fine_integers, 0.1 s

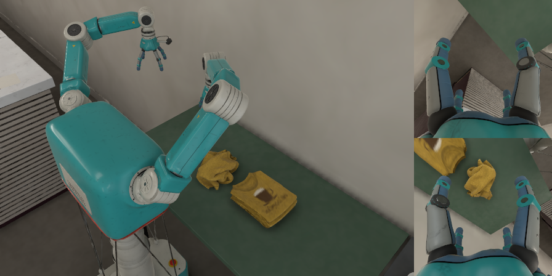R 404 -110 1138, 0 0 -100, 0 100 0, 126, tips 0 -73 123, 72 0 123, 0 72 123, -72 0 123. L 461 366 1132, 0 0 -100, 0 -100 0, 126, tips 0 73 123, 73 0 123, 0 -73 123, -73 0 123. Base. Camera -291 -854 1929, 49 56 -67, 74 -67 -1
40422,-11048,113802,5,-31401,-10,12610,0,-7257,12321,7237,0,12328,0,7239,12327,-7237,0,12328,46073,36583,113229,-31410,7,45,12610,0,7272,12312,7280,0,12308,0,-7278,12309,-7279,0,12309,0,0,0

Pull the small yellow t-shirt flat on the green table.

40429,-11031,113774,4,-31406,2,12610,0,-7253,12323,7235,0,12329,0,7235,12329,-7235,0,12329,46037,36707,113240,-31417,-8,19,12610,0,7273,12311,7281,0,12308,0,-7279,12309,-7279,0,12308,-109,-250,436
